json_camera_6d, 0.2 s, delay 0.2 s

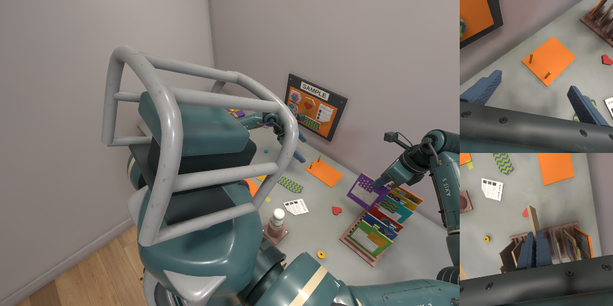R 451 94 687, -18 54 82, 78 -43 46, 4. L 303 -15 936, 71 60 38, -25 72 -65, 110. Base. Camera 774, -4 -68 -73
{"right": {"position": [0.451, 0.094, 0.687], "rotation": [-0.601, -0.721, 0.345, 0.779, -0.430, 0.457], "gripper": 0.004}, "left": {"position": [0.303, -0.015, 0.936], "rotation": [0.660, -0.362, -0.659, -0.254, 0.718, -0.648], "gripper": 0.110}, "base": [0.000, 0.000, 0.000]}

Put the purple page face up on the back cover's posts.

{"right": {"position": [0.434, 0.065, 0.710], "rotation": [-0.412, -0.842, 0.348, 0.875, -0.258, 0.410], "gripper": 0.000}, "left": {"position": [0.304, -0.015, 0.936], "rotation": [0.660, -0.362, -0.659, -0.254, 0.718, -0.648], "gripper": 0.110}, "base": [0.000, 0.000, 0.000]}
